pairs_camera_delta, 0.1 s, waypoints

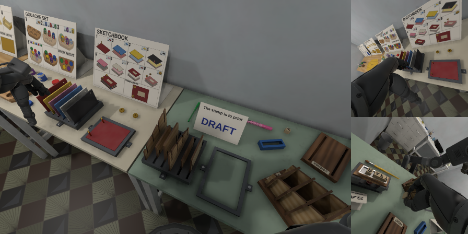R 590 182 466, -14 55 83, -64 58 -50, 6, tips 15 32 124, 16 62 125, 7 45 63, -10 42 56, -22 42 51. L -387 -32 489, 0 65 76, 21 74 -64, 96, tips 15 12 123, 21 -106 124, 4 -106 125, -13 -107 122, -28 -104 102. Base. Camera 634, 0 -65 -76

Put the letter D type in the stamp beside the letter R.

R: position x=+58 y=+83 z=-47 rotation rx=+0.1 ry=-4.1 rz=-4.7 grip=-6 thumb thumb_x=+2 thumb_y=+11 thumb_z=-3 index index_x=+1 index_y=-11 index_z=-3 middle middle_x=+0 middle_y=+0 middle_z=+0 ring ring_x=+0 ring_y=+1 ring_z=+0 little little_x=+0 little_y=+0 little_z=+0 | L: position x=+0 y=+0 z=+0 rotation rx=+0.0 ry=+0.0 rz=+0.0 | base forward=+0 left=+0 turn_left=+0.0
